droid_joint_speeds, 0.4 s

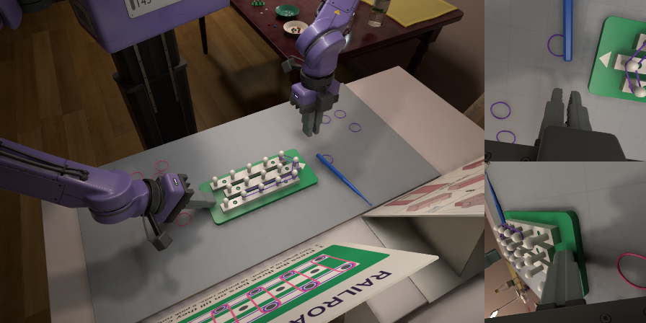R joints 72 68 70 109 -38 -27 -165, 444 -158 32, 20 76 -62, -15 -60 -78, 0. L joints 88 45 72 112 -83 -80 79, 463 137 71, 14 -4 -99, -25 -97 1, 9. Torso joints 821. Base. Camera 760 -313 612, -48 38 -79, 64 77 -1

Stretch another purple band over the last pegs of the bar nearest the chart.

[0.01, 0.00, 0.00, 0.00, 0.00, 0.00, 0.01, 1.00, -0.07, 0.53, -0.10, 0.21, -0.21, 0.16, -0.33, 0.90, -0.002, 0.000, 0.000, 0.000]
